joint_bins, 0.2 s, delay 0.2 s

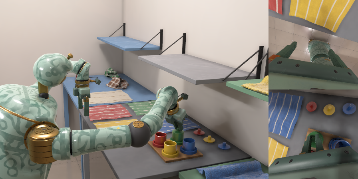R joints 113 14 -74 61 -134 88 -4, 784 -58 865, 47 25 -85, 43 -90 -3, 15. L joints 147 57 -90 135 163 -119 120, 399 210 913, 0 0 -100, 0 -100 0, 110. Torso joints 93. Base. Camera 66 -1205 1408, 38 89 -26, 92 -39 1

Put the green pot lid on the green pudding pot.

128 128 128 128 128 128 128 92 128 128 128 128 128 128 128 255 128 128 128 128
